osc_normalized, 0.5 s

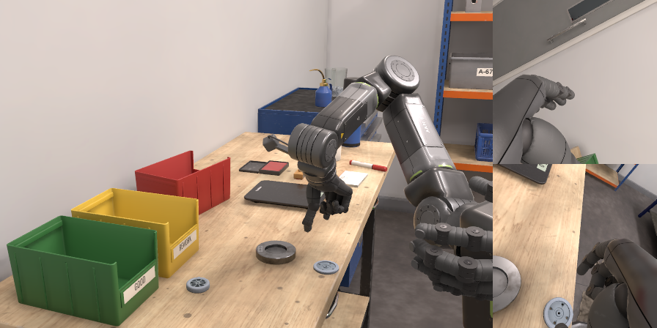R 218 -421 104, 9 -10 -99, -86 -51 -3, 43, tips 15 7 118, 15 87 119, 6 43 74, -10 40 66, -21 39 60. L 386 102 352, 40 -91 13, -91 -38 17, 96, tips 15 12 123, 21 -106 124, 4 -106 125, -13 -107 122, -28 -104 102. Camera 756 451 545, -38 -88 -29, -92 40 -1

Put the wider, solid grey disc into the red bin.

[-0.007, 0.005, -0.148, 0.124, 0.106, -0.001, 0.11, 0.000, 0.000, 0.000, 0.000, 0.000, 0.000, 0.000, 0.000, 0.000, 0.000, 0.000, 0.000, 0.000, 0.000, 0.000, 0.005, -0.002, 0.000, 0.000, 0.000, 0.000, -1.00, 0.000, 0.000, 0.000, 0.000, 0.000, 0.000, 0.000, 0.000, 0.000, 0.000, 0.000, 0.000, 0.000, 0.000, 0.000]
